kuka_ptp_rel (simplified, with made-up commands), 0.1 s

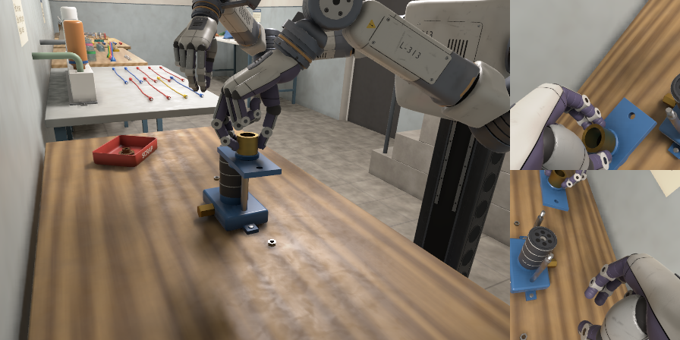R joints 77 38 -49 79 77 -83 -10, 660 -211 995, 0 -1 -100, 74 67 0, 26, tips 15 27 124, 24 67 125, 6 67 125, -10 40 66, -21 39 60. L joints 74 14 -44 65 50 -81 5, 725 77 958, 0 0 -100, -88 48 0, 24, tips 15 -27 124, 24 -66 125, 7 -67 124, -10 -41 57, -21 -41 51. Torso joints 592. Base. Camera 1021 541 1136, -51 -77 -38, -84 55 3

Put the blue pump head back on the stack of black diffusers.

R: GRIP(25.8)
L: PTP_REL {A1 0.14, A2 -1.73, A3 -0.67, A4 1.12, A5 -1.23, A6 -0.83, A7 2.79}
L: GRIP(9.7)
L: SET_little({little_x -0.5, little_y -1.3, little_z -1.1})
